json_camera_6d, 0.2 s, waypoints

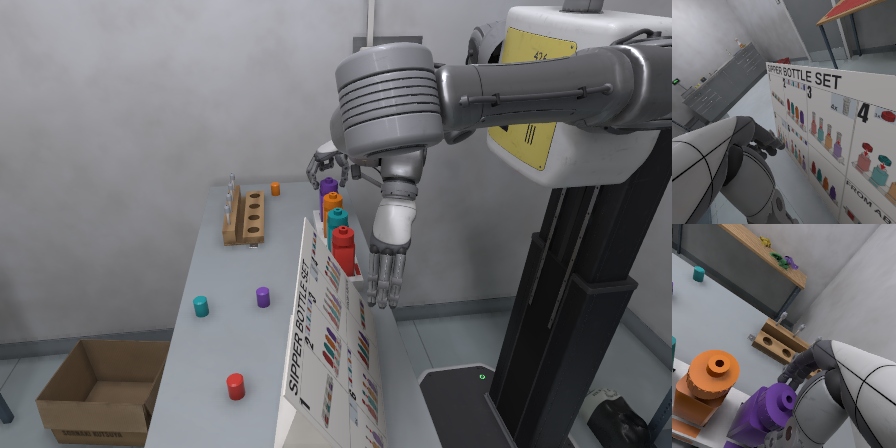R -20 -119 1271, 0 85 52, -100 1 0, 59, tips 12 13 134, 26 89 136, 7 87 135, -11 45 63. L 83 99 788, 0 86 51, 21 -50 84, 104, tips 9 10 133, 25 -112 135, 6 -113 135, -11 -113 131. Base. Camera 696, 1 -86 -51
{"right": {"position": [-0.020, -0.119, 1.271], "rotation": [0.007, 0.524, -0.852, -1.000, 0.005, -0.004], "gripper": 0.059, "thumb": [0.012, 0.013, 0.134], "index": [0.026, 0.089, 0.136], "middle": [0.007, 0.087, 0.135], "ring": [-0.011, 0.045, 0.063]}, "left": {"position": [0.083, 0.099, 0.788], "rotation": [-0.979, -0.108, 0.175, 0.205, -0.501, 0.841], "gripper": 0.104, "thumb": [0.009, 0.010, 0.133], "index": [0.025, -0.112, 0.135], "middle": [0.006, -0.113, 0.135], "ring": [-0.011, -0.113, 0.131]}, "base": [0.000, 0.000, 0.000]}

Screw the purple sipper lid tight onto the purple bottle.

{"right": {"position": [-0.020, -0.120, 1.271], "rotation": [0.446, 0.461, -0.768, -0.895, 0.226, -0.384], "gripper": 0.061, "thumb": [0.012, 0.012, 0.134], "index": [0.026, 0.090, 0.136], "middle": [0.007, 0.089, 0.135], "ring": [-0.011, 0.043, 0.069]}, "left": {"position": [0.083, 0.099, 0.788], "rotation": [-0.979, -0.108, 0.174, 0.205, -0.502, 0.840], "gripper": 0.104, "thumb": [0.009, 0.010, 0.133], "index": [0.025, -0.112, 0.135], "middle": [0.006, -0.113, 0.135], "ring": [-0.011, -0.113, 0.131]}, "base": [0.000, 0.000, 0.000]}
